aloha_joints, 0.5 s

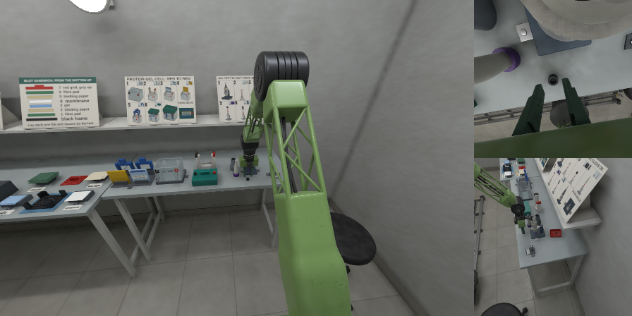R joints -2 36 107 0 37 0, 818 31 831, 0 0 -100, 4 -100 0, 33. Torso joints 503. Base. Camera 29 185 1447, 85 -9 -52, -11 -99 0
[-0.042, 0.633, 1.862, -0.003, 0.650, 0.006, 0.32, 0.503, 0.000, 0.000, 0.000]

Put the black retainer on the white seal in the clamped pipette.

[-0.042, 0.664, 1.877, -0.003, 0.604, 0.007, 0.32, 0.503, 0.000, 0.000, 0.000]
